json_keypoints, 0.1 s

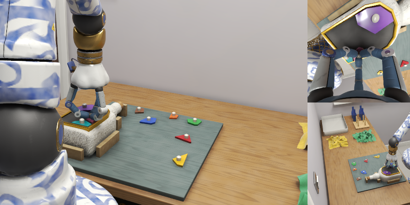R 344 246 95, -1 0 -100, 84 -54 -1, 7, tips 0 -12 132, 10 6 132, -10 6 132. Base. Camera -115 -420 456, 67 65 -36, 71 -70 5
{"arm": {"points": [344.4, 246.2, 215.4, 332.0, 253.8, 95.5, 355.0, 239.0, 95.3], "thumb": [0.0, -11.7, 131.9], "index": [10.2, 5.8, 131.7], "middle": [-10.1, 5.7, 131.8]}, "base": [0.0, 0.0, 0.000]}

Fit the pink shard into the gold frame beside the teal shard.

{"arm": {"points": [343.4, 244.6, 212.2, 334.2, 250.2, 92.2, 351.0, 239.4, 92.1], "thumb": [0.0, -7.4, 129.3], "index": [2.3, 1.1, 125.9], "middle": [-3.1, 1.8, 126.8]}, "base": [0.1, -0.1, 0.000]}
